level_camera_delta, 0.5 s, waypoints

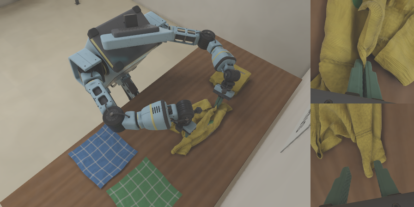R 178 985 579, 10 99 7, 71 -3 -70, 39. L 419 1092 832, -25 90 -37, -76 6 65, 2. Base. Camera 1903, 3 79 61, 100 -4 0

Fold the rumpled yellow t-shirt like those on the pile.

R540560512504517481491 L501500500500500500498
